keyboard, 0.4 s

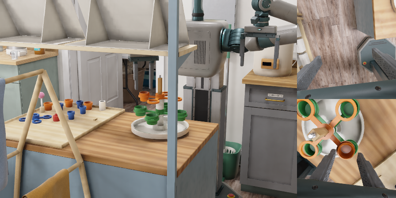R -23 420 1798, 0 100 -1, -97 0 -24, 55. L 473 315 1762, 0 100 0, -91 0 42, 128. Base. Camera 618, 0 26 97, 100 0 0

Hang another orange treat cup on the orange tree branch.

R> a53 f14 w52 q1
